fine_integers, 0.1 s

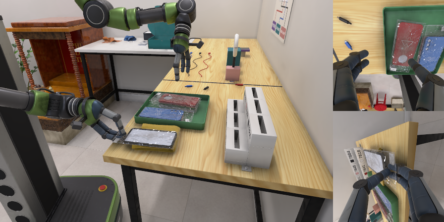R 398 -161 826, 79 -20 -58, -56 14 -81, 0, tips 0 -4 142, 12 8 147, -12 8 147. L 598 122 925, 0 0 -100, -34 -94 0, 87, tips 0 53 145, 12 -52 147, -12 -52 147. Base. Camera 567 -723 1203, -4 88 -47, 100 2 -4
39795,-16073,82623,-14637,18763,-9670,0,0,-393,14229,1152,764,14682,-1152,773,14676,59753,12191,92509,-30927,5376,-62,8747,0,5287,14524,1152,-5165,14679,-1151,-5174,14667,0,0,0

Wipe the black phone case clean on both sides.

39261,-12704,82460,-14687,18874,-9604,58,0,2013,12651,1152,-1624,13277,-1151,-1617,13267,59820,12171,92480,-30931,5377,-53,8760,0,5313,14522,1152,-5205,14685,-1152,-5210,14665,12,-2,-1
